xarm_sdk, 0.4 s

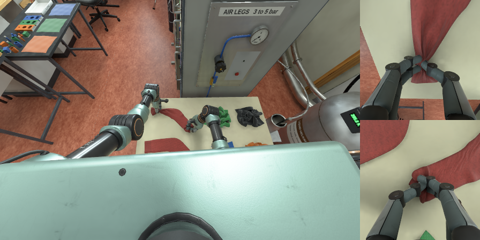R 398 -89 799, -4 43 -90, 96 25 7, 0, tips 0 5 142, 12 3 146, -12 18 144. L 567 123 798, 3 0 -100, -99 11 -3, 0, tips 0 11 145, 12 -4 147, -12 -4 147. Base. Head -4 66. Camera 112 -4 1601, 41 -3 -91, -7 -100 0
right.set_servo_cartesian([397.9, -88.7, 799.0, 175.3, -24.9, 106.8])
right.set_gripper_position(0)
right.move_thumb(0.0, 5.0, 142.3)
right.move_index(11.5, 2.7, 146.2)
right.move_middle(-11.5, 17.5, 144.4)
left.set_servo_cartesian([566.6, 123.3, 798.1, -178.5, 0.2, -96.5])
left.set_gripper_position(0)
left.move_thumb(0.0, 10.7, 145.4)
left.move_index(11.5, -4.0, 146.6)
left.move_middle(-11.5, -4.1, 146.8)
base.move(0.0, 0.0, 0.0)
head.move(-3.9, 66.0)

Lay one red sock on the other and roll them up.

right.set_servo_cartesian([397.9, -89.0, 827.7, 175.5, -24.9, 106.6])
right.move_thumb(0.0, 21.5, 130.9)
right.move_index(11.5, -15.6, 136.4)
right.move_middle(-11.5, 5.6, 140.1)
left.set_servo_cartesian([566.1, 122.9, 824.5, -178.7, 0.2, -96.6])
left.move_thumb(0.0, -14.0, 131.0)
left.move_index(11.5, 14.8, 136.8)
left.move_middle(-11.5, 15.5, 136.1)
base.move(-0.1, 0.0, 0.0)
